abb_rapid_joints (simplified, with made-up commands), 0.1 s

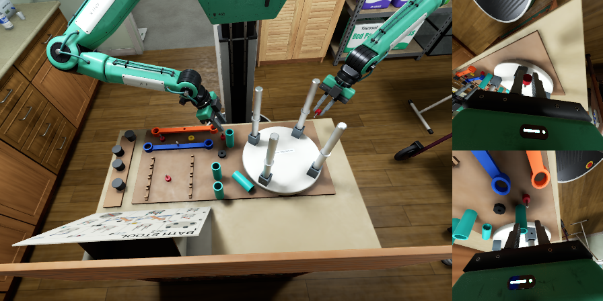R joints 46 53 -90 127 44 -53 7, 368 -114 110, 12 43 -89, -96 28 1, 32. L joints 55 77 -102 129 55 -32 19, 354 268 120, 19 -45 -87, 68 70 -21, 19. Torso joints 778. Base. Camera 916 -107 766, -54 0 -84, 8 100 -5
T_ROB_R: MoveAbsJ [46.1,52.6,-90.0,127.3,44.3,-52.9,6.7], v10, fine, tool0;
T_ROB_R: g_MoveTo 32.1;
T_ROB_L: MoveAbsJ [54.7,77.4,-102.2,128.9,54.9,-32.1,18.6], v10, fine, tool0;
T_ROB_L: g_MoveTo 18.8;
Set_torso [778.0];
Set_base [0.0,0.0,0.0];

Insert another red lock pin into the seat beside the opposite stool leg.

T_ROB_R: MoveAbsJ [44.1,51.4,-90.8,125.2,41.8,-53.1,7.6], v200, fine, tool0;
T_ROB_L: MoveAbsJ [47.9,72.1,-101.3,127.9,40.4,-33.4,33.0], v400, fine, tool0;
T_ROB_L: g_MoveTo 0.0;
Set_base [0.0,0.1,0.0];
